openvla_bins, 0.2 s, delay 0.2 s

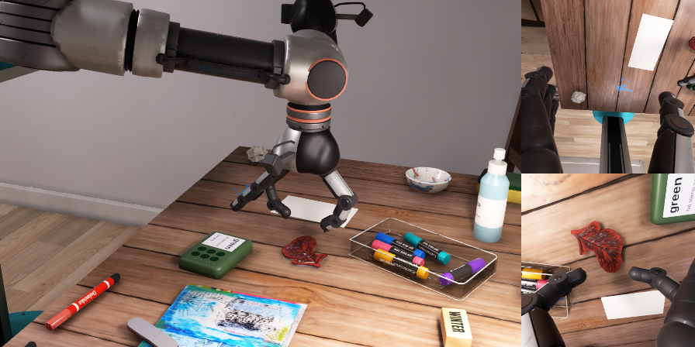R 63 70 907, -1 93 37, -85 -20 48, 49, tips 0 -35 132, 23 103 129, 0 31 130, -23 103 129. L 86 -153 1077, -1 93 37, -34 35 -88, 126, tips 0 76 145, 23 -74 147, 0 -74 147, -23 -74 147. Camera 1193, 1 -93 -37

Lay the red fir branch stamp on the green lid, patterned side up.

128 129 129 128 128 128 90 128 128 126 128 128 127 128 130 129 128 128 127 128 128 128 128 128 128 255 128 128 128 128 128 128 128 128 128 128 128 128
